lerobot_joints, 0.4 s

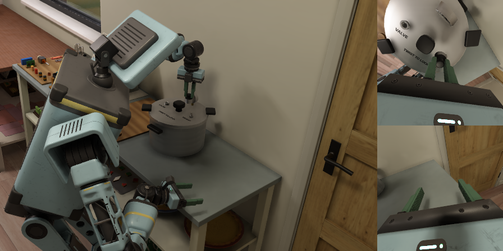R joints 45 37 -77 126 -45 -64 -99, 430 -67 64, 93 29 -20, 30 -96 -2, 86. L joints 136 66 -99 107 102 -99 106, 453 369 272, 0 1 -100, 91 -42 -1, 19. Torso joints 437. Base. Camera 171 -1315 1082, 15 86 -49, 99 -13 7
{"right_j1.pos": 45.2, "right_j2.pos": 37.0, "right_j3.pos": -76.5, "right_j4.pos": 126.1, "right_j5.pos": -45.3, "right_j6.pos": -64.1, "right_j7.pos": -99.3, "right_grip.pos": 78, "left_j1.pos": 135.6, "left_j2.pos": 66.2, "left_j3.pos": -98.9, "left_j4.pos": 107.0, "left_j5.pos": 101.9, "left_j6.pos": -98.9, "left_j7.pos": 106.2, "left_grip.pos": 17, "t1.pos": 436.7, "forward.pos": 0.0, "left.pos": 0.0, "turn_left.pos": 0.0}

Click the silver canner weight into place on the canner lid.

{"right_j1.pos": 45.2, "right_j2.pos": 37.1, "right_j3.pos": -76.5, "right_j4.pos": 126.1, "right_j5.pos": -45.3, "right_j6.pos": -64.0, "right_j7.pos": -99.2, "right_grip.pos": 78, "left_j1.pos": 132.7, "left_j2.pos": 63.1, "left_j3.pos": -99.3, "left_j4.pos": 106.3, "left_j5.pos": 100.3, "left_j6.pos": -95.1, "left_j7.pos": 112.2, "left_grip.pos": 9, "t1.pos": 436.7, "forward.pos": -0.2, "left.pos": 0.1, "turn_left.pos": 0.0}
